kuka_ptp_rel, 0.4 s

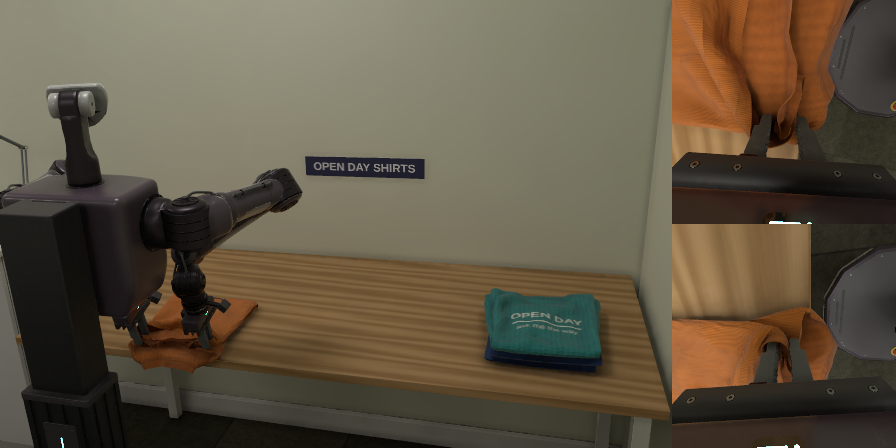R joints 92 23 -129 129 -60 -37 101, 306 -106 38, 26 0 -97, -97 0 -26, 13. L joints 93 18 -130 129 -61 -36 -74, 299 91 39, 26 0 -96, -96 1 -26, 30. Torso joints 723. Base. Camera -1163 -921 938, 90 27 -33, 27 -96 -5

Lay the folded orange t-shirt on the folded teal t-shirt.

R: PTP_REL {A1 -0.66, A2 -1.46, A3 0.59, A4 2.91, A5 -3.18, A6 -1.57, A7 5.27}
R: GRIP(29.9)
L: PTP_REL {A1 -0.48, A2 -1.68, A3 0.56, A4 2.71, A5 -3.02, A6 -1.25, A7 5.25}
